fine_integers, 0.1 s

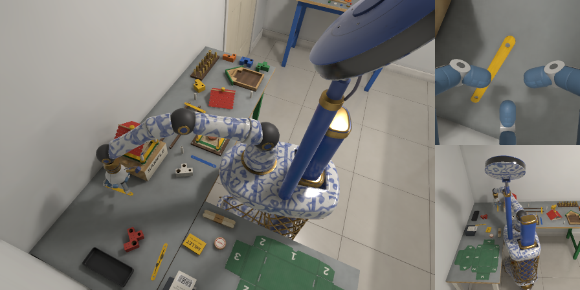R 644 202 79, 0 1 -100, 15 99 1, 36, tips 0 -26 132, 22 13 133, -22 13 132. Base. Camera 148 704 1183, 9 -59 -80, -98 -18 3
64376,20243,7937,-2324,-31307,-166,3606,0,-2632,13221,2224,1339,13279,-2219,1318,13248,0,0,0

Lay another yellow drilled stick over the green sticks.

64433,20290,5696,-2324,-31335,-178,3614,0,-2627,13222,2251,1346,13292,-2195,1305,13264,-11,5,3
